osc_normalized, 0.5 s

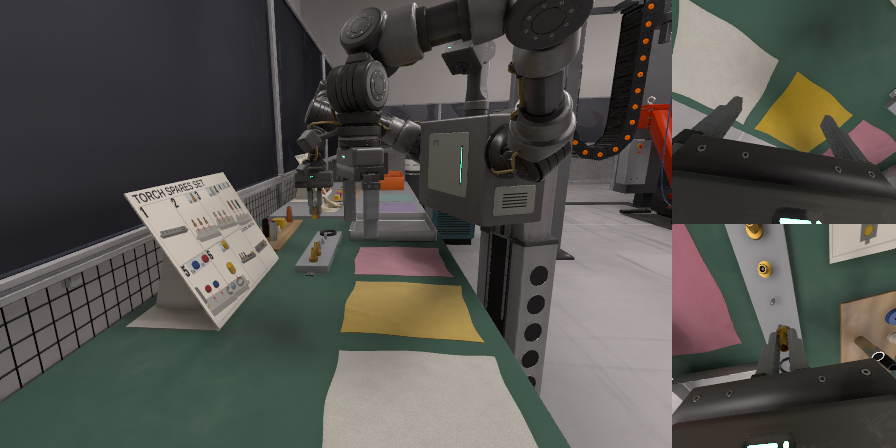R 491 -141 137, 0 -1 -100, 95 -32 0, 13. L 504 384 216, 0 0 -100, 0 -100 0, 110. Base. Camera 667 945 349, -21 -95 -23, -97 22 -3

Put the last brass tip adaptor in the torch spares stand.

[-0.019, 0.194, -0.178, 0.000, 0.000, 0.000, 1.00, 0.000, 0.000, 0.000, 0.000, 0.000, 0.000, -1.00, 0.000, 0.000, 0.000]
